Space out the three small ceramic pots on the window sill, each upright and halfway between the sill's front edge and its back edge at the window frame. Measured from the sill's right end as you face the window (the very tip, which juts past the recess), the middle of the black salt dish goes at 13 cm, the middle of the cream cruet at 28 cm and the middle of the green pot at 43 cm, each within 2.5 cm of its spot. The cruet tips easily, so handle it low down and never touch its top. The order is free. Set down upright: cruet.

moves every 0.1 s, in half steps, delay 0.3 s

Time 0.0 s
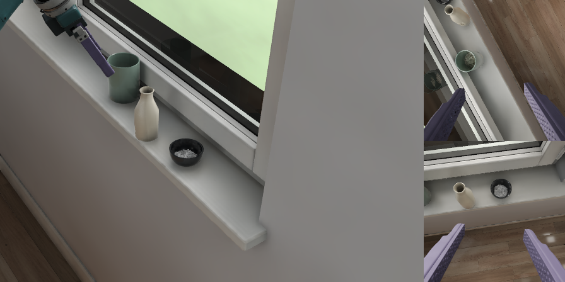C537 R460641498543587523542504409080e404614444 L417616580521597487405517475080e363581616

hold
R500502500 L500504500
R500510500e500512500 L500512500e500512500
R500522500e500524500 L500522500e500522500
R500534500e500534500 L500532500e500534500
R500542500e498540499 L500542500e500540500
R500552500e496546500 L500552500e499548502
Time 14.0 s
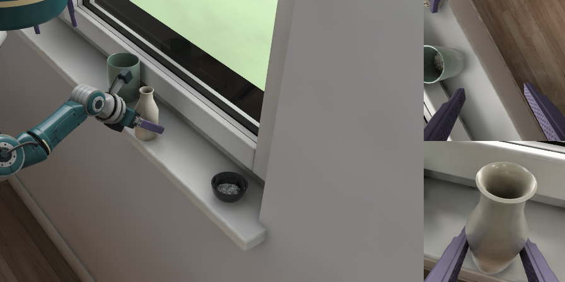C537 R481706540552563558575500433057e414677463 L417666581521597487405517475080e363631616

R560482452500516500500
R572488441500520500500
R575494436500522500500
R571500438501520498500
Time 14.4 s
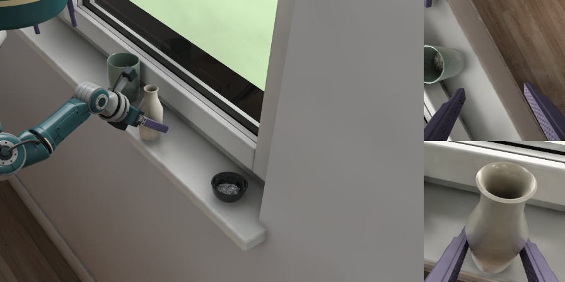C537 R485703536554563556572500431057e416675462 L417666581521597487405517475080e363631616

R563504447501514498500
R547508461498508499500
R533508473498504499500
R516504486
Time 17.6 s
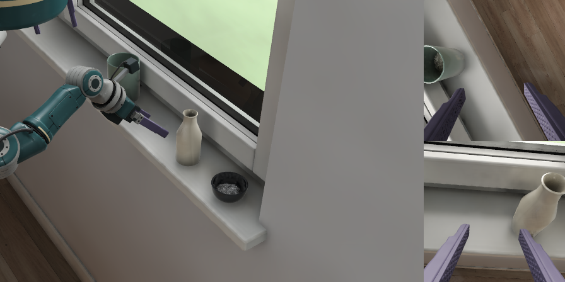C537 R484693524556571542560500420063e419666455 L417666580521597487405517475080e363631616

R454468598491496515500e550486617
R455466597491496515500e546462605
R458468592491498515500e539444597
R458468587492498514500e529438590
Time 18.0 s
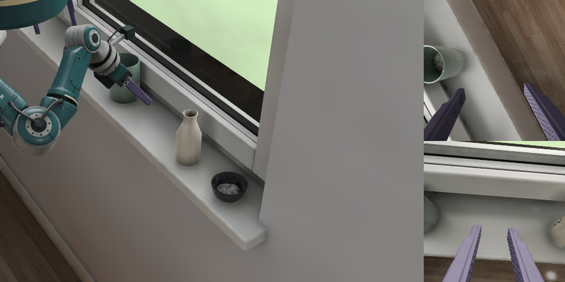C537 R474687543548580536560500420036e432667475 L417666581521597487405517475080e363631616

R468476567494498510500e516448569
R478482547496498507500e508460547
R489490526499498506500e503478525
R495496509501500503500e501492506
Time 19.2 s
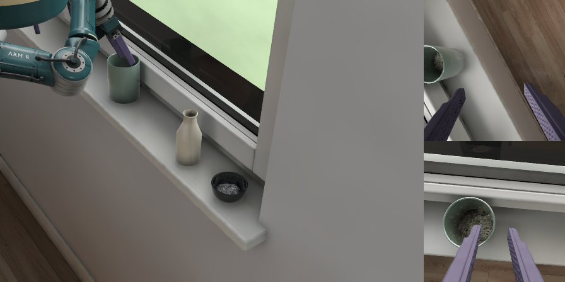C537 R463679570535589529561501421036e441651503 L417666581521597487405517475080e363631616

R511530509
R506518506
hold
hold
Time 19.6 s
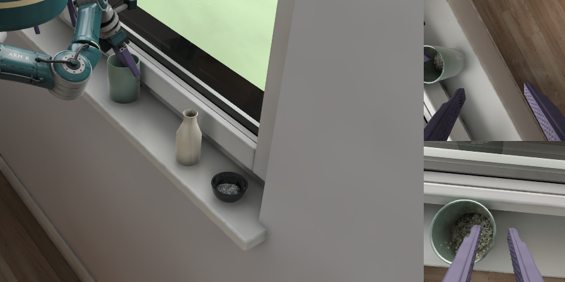C537 R466688572534589529562502422036e441653503 L417666581520597487405517475080e363631616

R500498500500500500464
hold
hold
R500500500
hold
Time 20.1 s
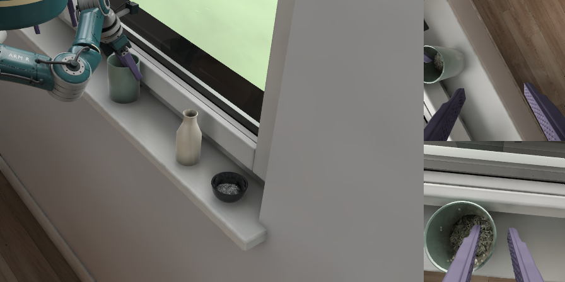C537 R467691573534589529562502422036e441654503 L417666581521597487405517475080e363631616

hold
hold
hold
hold
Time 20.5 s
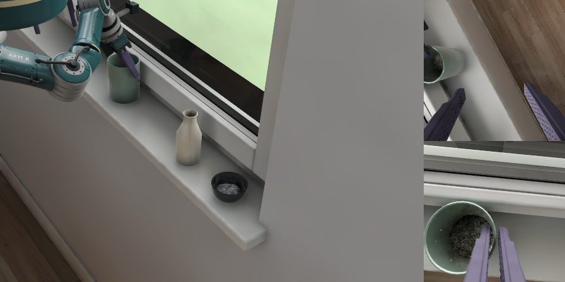C537 R467691573534589529562502422007e441654503 L417666581521597487405517475080e363631616

hold
hold
R504486486
R511474467
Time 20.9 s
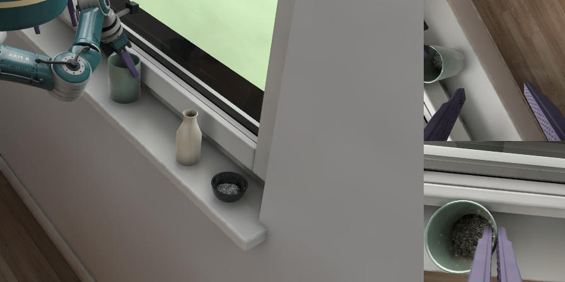C537 R467691573534589529562501422006e441654503 L417666581521597487405517475080e363631616

R531474442
R548482422
R557490411
R561494408
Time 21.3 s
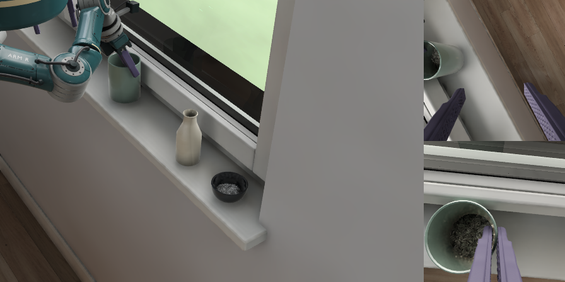C537 R467688570534589529562502422006e441653500 L417666581520597487405517475080e363631616

R559500412
R556504417501502498500
R542508435
R527508456
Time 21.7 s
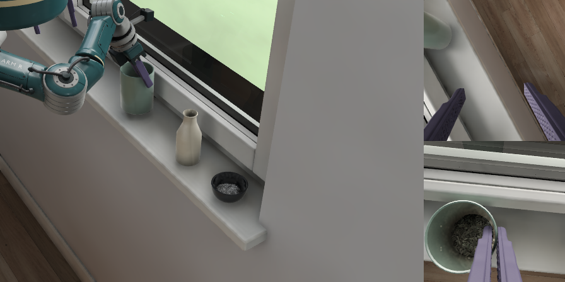C537 R478686552534589529562502422006e442651485 L417666581521597487405517475080e363631616

R513504480
hold
hold
hold
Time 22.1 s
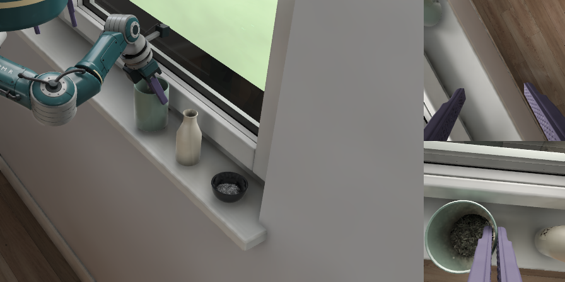C537 R488688538535589529562502422006e440649474 L417666580521597487405517475080e363631616

hold
R502506501
R502514501499498502500
R500514500
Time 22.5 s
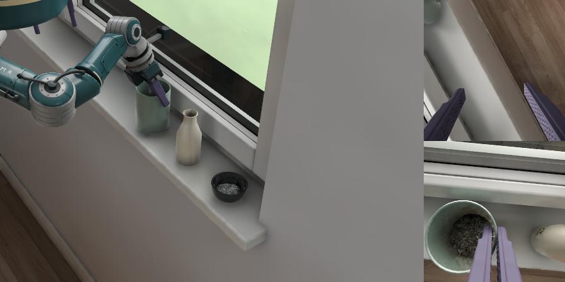C537 R488688537535589529562502421006e440649474 L417666581520597487405517475080e363631616

R500508500500500500530
hold
hold
hold
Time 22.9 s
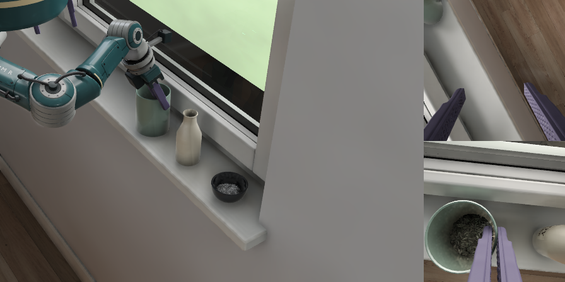C537 R488691537534590529562501422006e440650474 L417666581520597487405517475080e363631616

hold
hold
hold
hold
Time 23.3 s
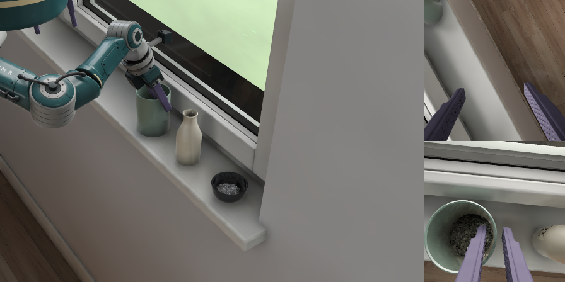C537 R488691537534589529562501422025e440650474 L417666581521597487405517475080e363631616

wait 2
R493480493
R486458484500500500540
R481436470500500500540
R479424454500500500540
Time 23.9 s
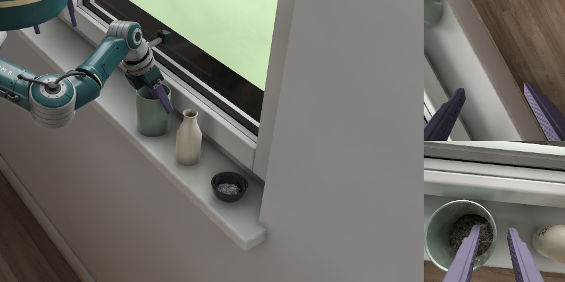C537 R488690537534589529562501422036e440650474 L417666581521597487405517475080e363631616

R486428435499500502540
R498442423499500502540
R505460435499500502535
R504474451
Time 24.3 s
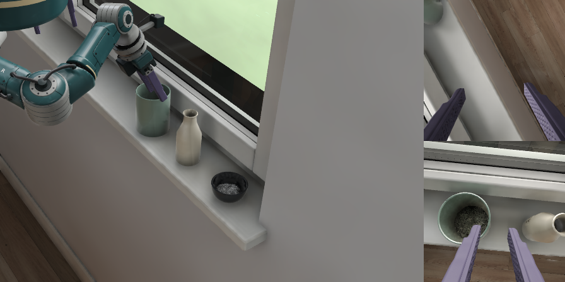C537 R484677529535589529562501422041e439645468 L417666581521597487405517475080e363631616

R503488476
R501496491
hold
hold
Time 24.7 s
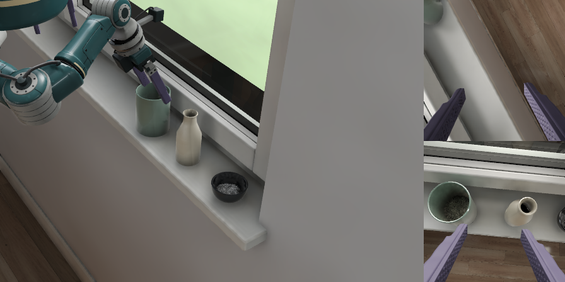C537 R485669517534589529562501422077e435639460 L417666581521597487405517475080e363631616

hold
hold
hold
hold
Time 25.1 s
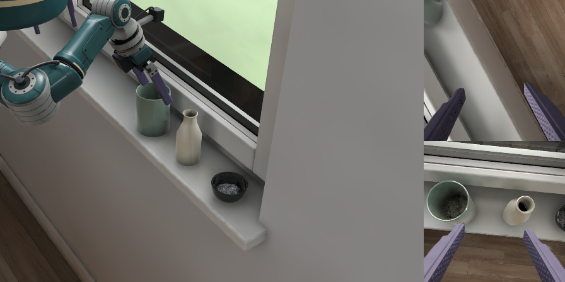C537 R485669517534590528562501422080e435639459 L417666581521597487405517475080e363631616

hold
hold
hold
hold
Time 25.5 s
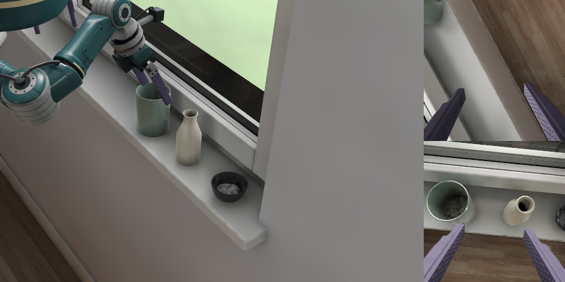C537 R485669517534590528562501422080e435639459 L417666581521597487405517475080e363631616

done
